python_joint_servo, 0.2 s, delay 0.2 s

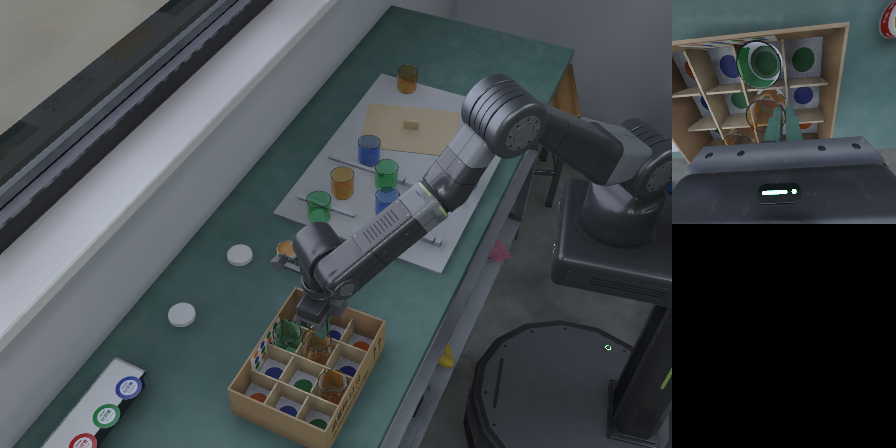R joints -44 63 56 0 61 53, 579 408 910, 0 1 -100, -17 -99 -1, 5. Torso joints 535. Base. Camera 310 1194 2066, 20 -66 -72, -96 -28 -1
arm.servo_j([-0.762, 1.105, 0.970, 0.008, 1.057, 0.928])
arm.gripper.move(0.005)
torso.move(0.535)
base.move(0.000, 0.000, 0.000)

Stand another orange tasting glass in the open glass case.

arm.servo_j([-0.763, 1.124, 0.972, 0.009, 1.034, 0.927])
arm.gripper.move(0.001)
